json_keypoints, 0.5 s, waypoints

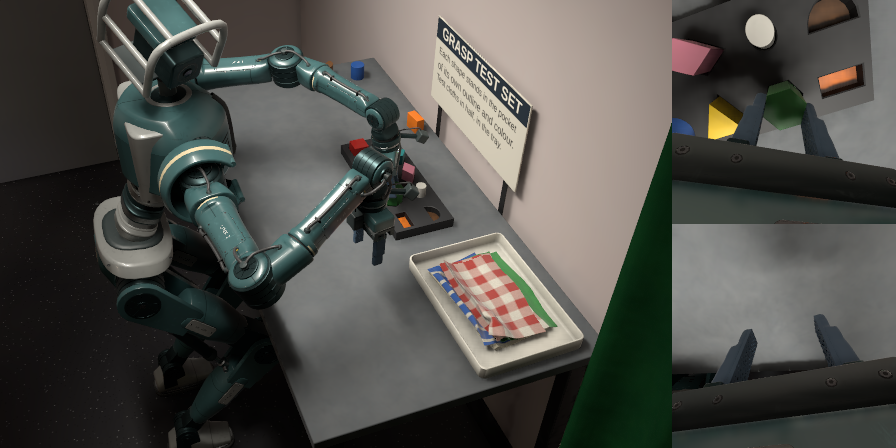R 336 -438 164, -1 2 -100, 17 -99 -2, 65. L 515 -158 67, 14 -9 -99, -49 -87 1, 39. Base. Camera -117 -1516 1247, 25 71 -66, 94 -33 0
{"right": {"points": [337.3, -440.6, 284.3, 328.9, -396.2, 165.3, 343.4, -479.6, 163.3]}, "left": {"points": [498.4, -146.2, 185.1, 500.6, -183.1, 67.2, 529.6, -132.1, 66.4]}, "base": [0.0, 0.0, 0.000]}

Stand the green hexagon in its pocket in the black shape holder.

{"right": {"points": [337.3, -440.6, 284.3, 329.0, -396.2, 165.3, 343.5, -479.6, 163.3]}, "left": {"points": [497.7, -146.4, 176.0, 502.3, -179.0, 58.0, 526.4, -136.6, 57.4]}}
